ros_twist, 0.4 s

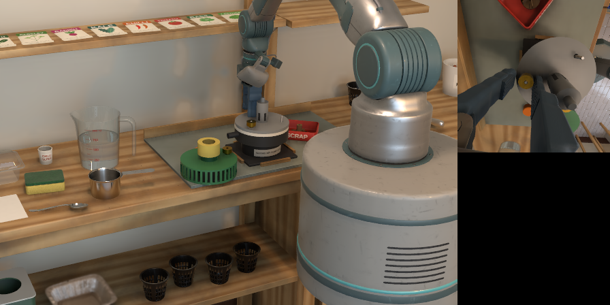R 681 146 116, 0 0 -100, -100 -9 0, 33. Base. Camera -1252 515 867, 90 -14 -41, -15 -99 2

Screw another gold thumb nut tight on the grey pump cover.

twist: {linear: {x: 0.015, y: -0.027, z: 0.000}, angular: {x: -0.02, y: 0.01, z: 2.09}}
gripper: {position: 0.033}
cmd_vel: {linear: {x: 0.000, y: 0.000}, angular: {z: -0.002}}
